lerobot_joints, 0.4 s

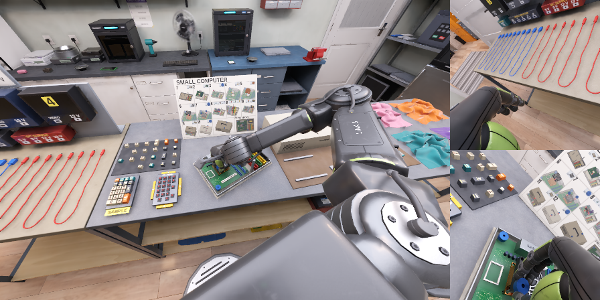R joints 92 53 -113 132 -142 73 -84, 416 -181 81, -1 1 -100, 100 -7 -1, 12, tips 15 30 124, 24 57 126, 6 59 125, -9 40 62, -20 39 56. L joints -11 66 40 129 54 -104 47, 349 470 220, 0 0 -100, -82 -57 0, 96, tips 15 12 123, 21 -106 124, 4 -106 125, -13 -107 122, -28 -104 102. Torso joints 469. Base. Head -28 48. Camera 91 -36 576, 59 -32 -74, -47 -88 0
{"right_j1.pos": 92.1, "right_j2.pos": 53.4, "right_j3.pos": -113.2, "right_j4.pos": 131.7, "right_j5.pos": -142.1, "right_j6.pos": 72.6, "right_j7.pos": -84.4, "right_grip.pos": 13, "right_thumb_x.pos": 14.5, "right_thumb_y.pos": 30.5, "right_thumb_z.pos": 124.1, "right_index_x.pos": 24.4, "right_index_y.pos": 57.2, "right_index_z.pos": 125.6, "right_middle_x.pos": 5.5, "right_middle_y.pos": 58.7, "right_middle_z.pos": 125.3, "right_ring_x.pos": -9.4, "right_ring_y.pos": 39.8, "right_ring_z.pos": 61.6, "right_little_x.pos": -20.5, "right_little_y.pos": 39.1, "right_little_z.pos": 55.5, "left_j1.pos": -11.2, "left_j2.pos": 65.7, "left_j3.pos": 39.7, "left_j4.pos": 129.1, "left_j5.pos": 53.8, "left_j6.pos": -103.6, "left_j7.pos": 47.5, "left_grip.pos": 100, "left_thumb_x.pos": 15.1, "left_thumb_y.pos": 12.0, "left_thumb_z.pos": 123.1, "left_index_x.pos": 21.1, "left_index_y.pos": -105.7, "left_index_z.pos": 124.2, "left_middle_x.pos": 4.0, "left_middle_y.pos": -106.2, "left_middle_z.pos": 125.3, "left_ring_x.pos": -12.5, "left_ring_y.pos": -106.9, "left_ring_z.pos": 121.5, "left_little_x.pos": -28.1, "left_little_y.pos": -104.4, "left_little_z.pos": 102.2, "t1.pos": 468.6, "forward.pos": 0.0, "left.pos": 0.0, "turn_left.pos": 0.0, "pan.pos": -28.1, "tilt.pos": 47.9}

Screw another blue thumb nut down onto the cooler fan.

{"right_j1.pos": 89.4, "right_j2.pos": 36.2, "right_j3.pos": -107.6, "right_j4.pos": 121.9, "right_j5.pos": -123.0, "right_j6.pos": 103.9, "right_j7.pos": -39.0, "right_grip.pos": 0, "right_thumb_x.pos": 16.5, "right_thumb_y.pos": 45.9, "right_thumb_z.pos": 119.1, "right_index_x.pos": 21.6, "right_index_y.pos": 48.1, "right_index_z.pos": 122.2, "right_middle_x.pos": 5.5, "right_middle_y.pos": 50.6, "right_middle_z.pos": 121.2, "right_ring_x.pos": -9.4, "right_ring_y.pos": 39.8, "right_ring_z.pos": 58.7, "right_little_x.pos": -20.4, "right_little_y.pos": 39.0, "right_little_z.pos": 52.9, "left_j1.pos": -11.1, "left_j2.pos": 65.8, "left_j3.pos": 39.9, "left_j4.pos": 129.2, "left_j5.pos": 54.0, "left_j6.pos": -103.9, "left_j7.pos": 47.4, "left_grip.pos": 100, "left_thumb_x.pos": 15.0, "left_thumb_y.pos": 12.0, "left_thumb_z.pos": 123.1, "left_index_x.pos": 21.1, "left_index_y.pos": -105.6, "left_index_z.pos": 124.2, "left_middle_x.pos": 4.0, "left_middle_y.pos": -106.2, "left_middle_z.pos": 125.3, "left_ring_x.pos": -12.6, "left_ring_y.pos": -106.9, "left_ring_z.pos": 121.5, "left_little_x.pos": -28.2, "left_little_y.pos": -104.4, "left_little_z.pos": 102.2, "t1.pos": 466.6, "forward.pos": 0.0, "left.pos": -0.1, "turn_left.pos": 0.0, "pan.pos": -28.0, "tilt.pos": 47.9}
